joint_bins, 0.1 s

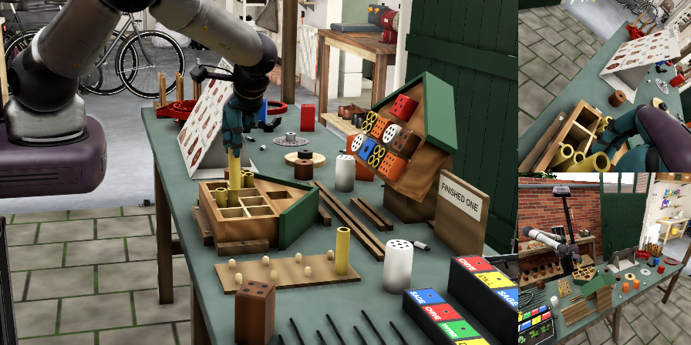R joints 62 58 77 115 -27 46 -68, 414 73 194, 0 0 -100, -1 100 0, 16, tips 15 29 125, 25 60 126, 7 60 125, -10 43 56, -22 42 51. Torso joints 784. Base. Camera 158 -1192 561, 23 92 -31, 97 -23 2

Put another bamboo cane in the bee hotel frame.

125 130 124 128 126 125 128 4 128 128 128 128 128 128 128 128 128 128 128 128 128 128 128 128 128 128 128
